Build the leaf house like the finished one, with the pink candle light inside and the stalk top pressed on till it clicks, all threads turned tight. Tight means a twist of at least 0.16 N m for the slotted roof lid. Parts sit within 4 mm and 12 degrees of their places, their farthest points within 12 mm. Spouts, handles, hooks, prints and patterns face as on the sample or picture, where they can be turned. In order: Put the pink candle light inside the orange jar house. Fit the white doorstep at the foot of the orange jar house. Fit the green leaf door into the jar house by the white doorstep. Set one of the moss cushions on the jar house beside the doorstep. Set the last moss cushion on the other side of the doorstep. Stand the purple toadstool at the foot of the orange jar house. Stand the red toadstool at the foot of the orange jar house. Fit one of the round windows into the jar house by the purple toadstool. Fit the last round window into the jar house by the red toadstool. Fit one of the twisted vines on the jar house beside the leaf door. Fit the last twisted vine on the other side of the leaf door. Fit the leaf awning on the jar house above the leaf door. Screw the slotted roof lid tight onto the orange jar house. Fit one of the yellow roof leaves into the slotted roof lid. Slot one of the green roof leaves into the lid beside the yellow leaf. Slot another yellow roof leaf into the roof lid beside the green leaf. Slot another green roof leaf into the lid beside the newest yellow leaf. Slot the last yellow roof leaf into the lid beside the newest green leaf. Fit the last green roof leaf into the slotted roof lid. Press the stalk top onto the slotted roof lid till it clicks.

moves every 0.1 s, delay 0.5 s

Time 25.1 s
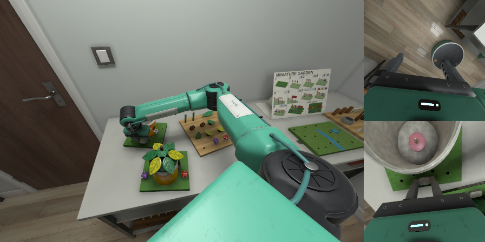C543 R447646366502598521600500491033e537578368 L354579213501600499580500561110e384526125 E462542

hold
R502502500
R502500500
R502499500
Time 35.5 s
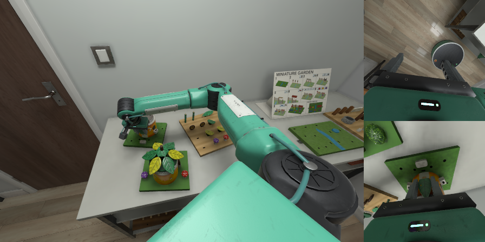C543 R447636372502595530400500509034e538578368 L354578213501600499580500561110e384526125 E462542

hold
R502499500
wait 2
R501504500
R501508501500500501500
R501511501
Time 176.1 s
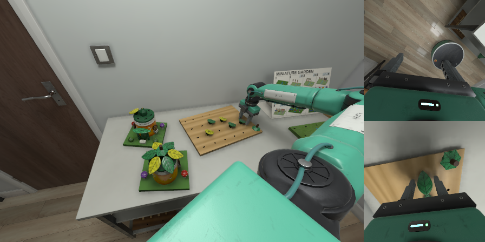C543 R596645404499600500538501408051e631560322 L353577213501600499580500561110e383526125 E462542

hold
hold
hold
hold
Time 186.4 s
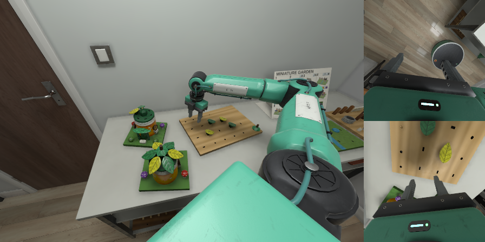C543 R523627385499600501563501423051e609567347 L353577213501600499580500561110e383526125 E462542

R506510499
R501505499500501500500
R501501499
hold
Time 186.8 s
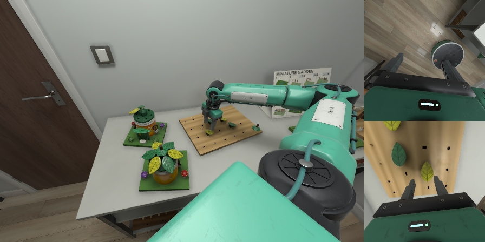C543 R540635382499600501540501408051e620564336 L353577213501600499580500561110e383526125 E462542

hold
hold
hold
R499499500
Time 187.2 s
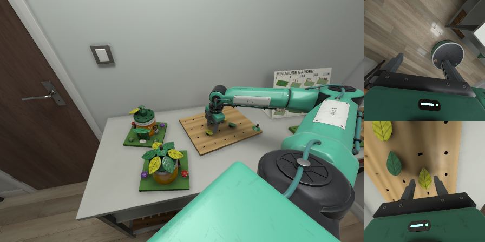C543 R541638381500600501537501407051e621564335 L353577213501600499580500561110e383526125 E462542

hold
hold
R500499499
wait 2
R501504499500501500500
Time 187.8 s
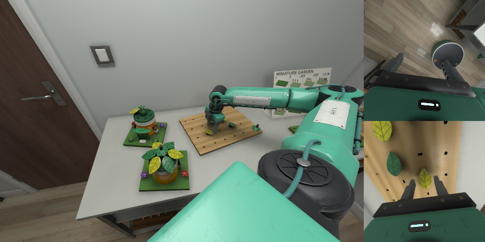C543 R541638382500600501537501407051e621565336 L353577213501600499580500561110e383526125 E462542

R501509499499503500500
R501514499
R500516499
R500513499
R500507499
hold
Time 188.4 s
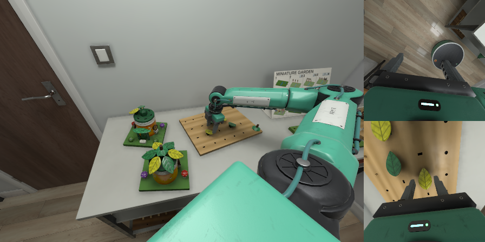C543 R541640381500600500535500406051e620565336 L353577213501600499580500561110e383526125 E462542

R501500499
R501499499501500500479
hold
hold
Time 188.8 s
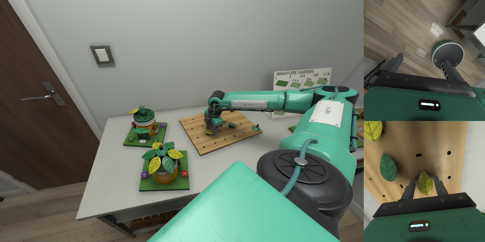C543 R541646381500600500535500406051e619566337 L353577213501600499580500561110e383526125 E462542

hold
hold
hold
R500494500
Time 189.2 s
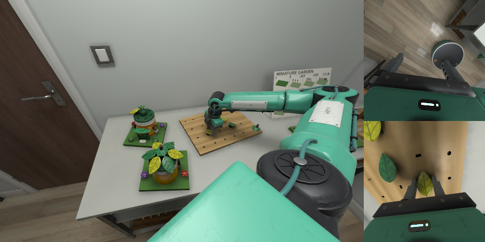C543 R541646381500600501535501406040e620566337 L353577213501600499580500561110e383526125 E462542

R499488500
R492480501
R483474503500499501500
R469472506500498500500
R457472509500497500500e469504529
R449471511500496500500e461502533
R448471511500495500500e458501532
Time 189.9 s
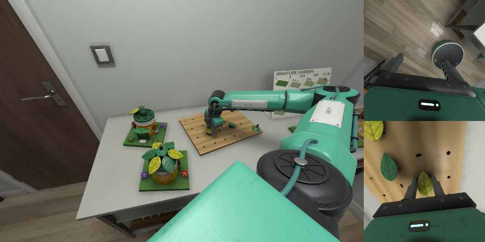C543 R540643382500600501535501406040e619565337 L353577213501600499580500561110e383526125 E462542

R448472510500493500500
R447471511500492500500
R447471511501491500500
R447472510501489500500
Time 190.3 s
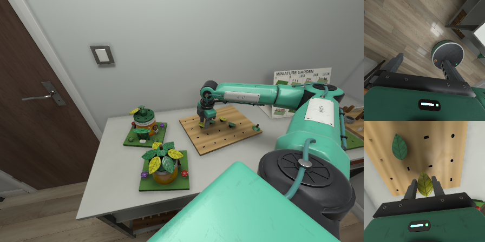C543 R528632384499600501538501407040e612567345 L353577213501600499580500561110e383526125 E462542

R447471511500487501500
R448471511500486501500
R448472511501485500500e445486513 Le498502501
R449474511501484500500
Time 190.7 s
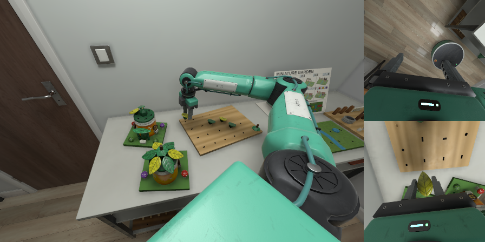C543 R501618390500600500548500412040e587567361 L353577213501600499580500561110e383526125 E462542

R453487509500485500500
R460503508500486501500
R476518506501491501500
R491525503
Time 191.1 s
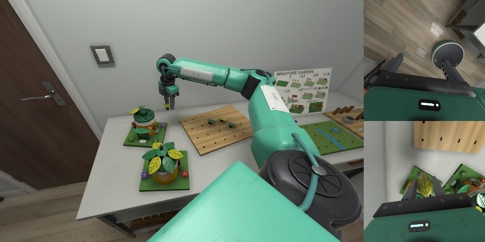C543 R478606395500600500565500424040e564562368 L353577213501600499580500561110e384527125 E462542

R499522500500499501500
R502514499
R502506500500500500500
hold
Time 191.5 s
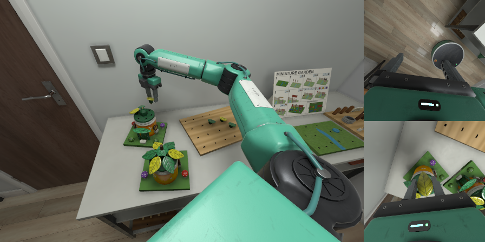C543 R459603400500600500580500440040e546561370 L354577213501600499580500561110e384527125 E462542

hold
hold
hold
hold
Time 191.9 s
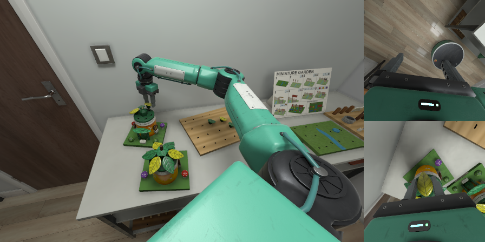C543 R457611400499600500581501441040e546565370 L354577213501600499580500561110e384527125 E462542

R502499499
hold
hold
R502499500
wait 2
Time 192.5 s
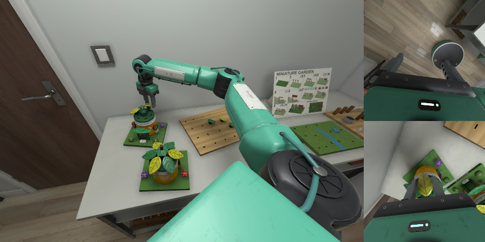C543 R457611400500600500581500441040e546565370 L354577213501600499580500561110e384527125 E462542

hold
hold
hold
R501500500501500500500
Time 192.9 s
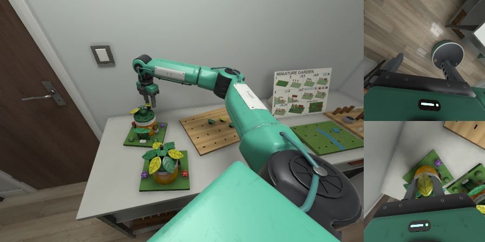C543 R458611400500600500581500441040e546565370 L354577213501600499580500561110e384527125 E462542

R501501500
R501502500501500500500
R501502500
R501503500
R501503500
R501503499
R501504499
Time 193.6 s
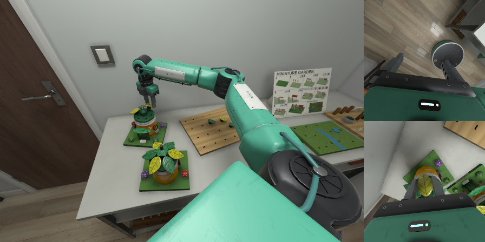C543 R457612400500600501581501441040e546565370 L354577213501600499580500561110e384527125 E462542

R502504500
R501503500
R501504500
R501504500
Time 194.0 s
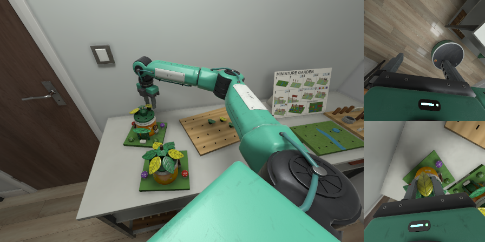C543 R457613400500600501581501441040e546565370 L354577213501600499580500561110e384527125 E462542

R502503500
hold
R502502500
R502501500
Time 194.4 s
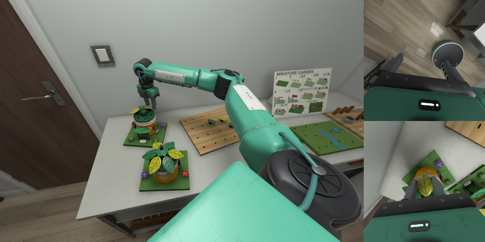C543 R457615400500600501581501441040e546566370 L354577213501600499580500561110e384527125 E462542

R502500500
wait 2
R501499500500500500510
R501499500500500500506
hold
R501499499
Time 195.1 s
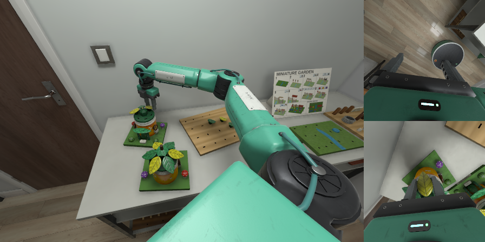C543 R457615400500600501581501441040e546566370 L354577213501600499580500561110e384527125 E462542

hold
hold
hold
R502491500
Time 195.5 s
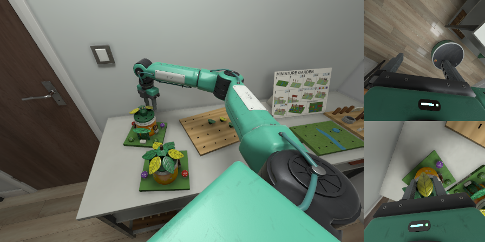C543 R457615400500600501581501441046e546566369 L354577213501600499580500561110e384527125 E462542

R504484500
R514481500500502500500
R529484501500505500505
R546496502500508500500
R558509503500510500500
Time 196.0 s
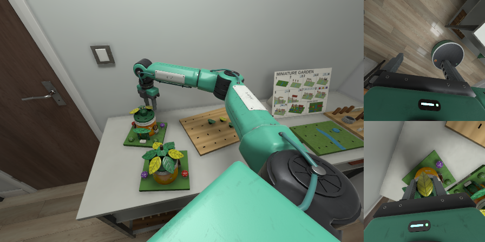C543 R458614400500600501581501441046e546566369 L354577213501600499580500561110e384527125 E462542

R562515503500510500500
R562517503499510500500
R561517502499511500500
R561518502500511500500e551500481
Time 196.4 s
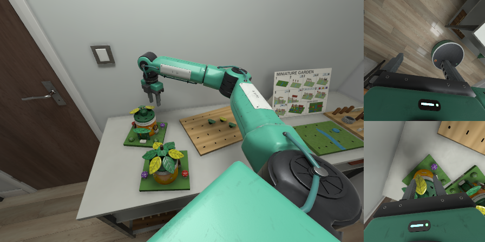C543 R466608401500600502578501437051e552564370 L354577213501600499580500561110e384527125 E462542

R561518502500511500500
R560517502499510500500
R559518503499510500500
R558518503500510500500
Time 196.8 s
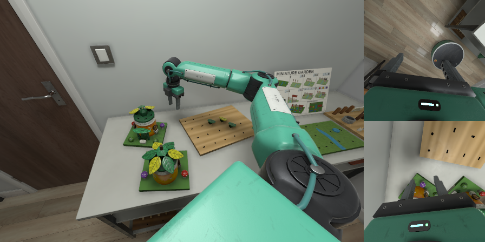C543 R496616402500600501565501424051e581567363 L353577213501600499580500561110e384527125 E462542

R554518502500509500500
R549518501500509500500
R539517501500507500500
R529516501500505500500
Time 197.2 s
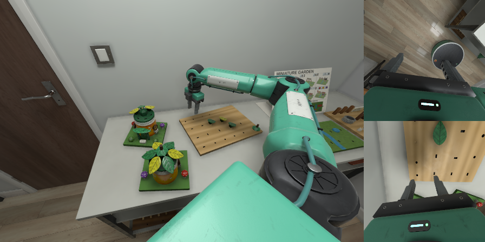C543 R519623403500600501554501416051e597567356 L353577213501600499580500561110e383527125 E462542

R517514500500503500500
R507510500
R502505499
hold
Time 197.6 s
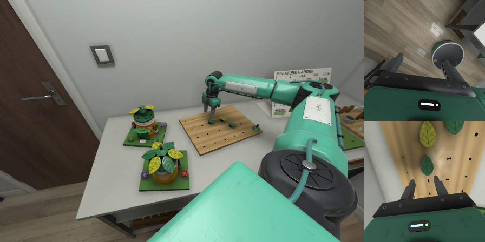C543 R543633404499600501541501409051e613566343 L353577213501600499580500561110e383527125 E462542

hold
hold
hold
hold
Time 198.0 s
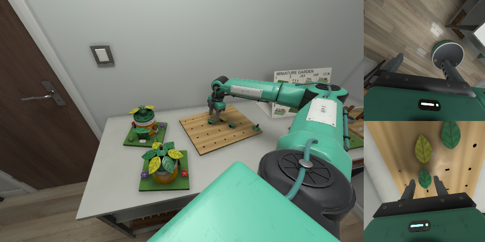C543 R548638404499600500538501408051e615566341 L353577213501600499580500561110e383527125 E462542

R498499499
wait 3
R500504500
R500509499
R500513499
